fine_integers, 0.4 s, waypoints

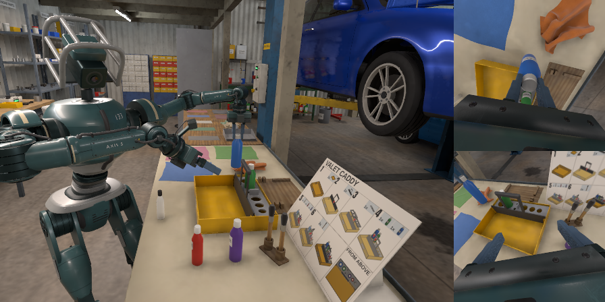R 469 149 270, 18 79 -58, 98 -22 0, 110. L 255 599 238, 0 -1 -100, 66 75 -1, 29. Base. Camera 1032 -444 588, -60 74 -31, 77 64 4
46944,14899,26983,-18530,-14889,-9570,11000,25493,59930,23781,-11006,-29419,124,2893,0,0,0

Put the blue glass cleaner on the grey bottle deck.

46937,14875,26982,-18524,-14892,-9570,11000,36353,54290,22511,-11003,-29419,129,2093,5,-3,1
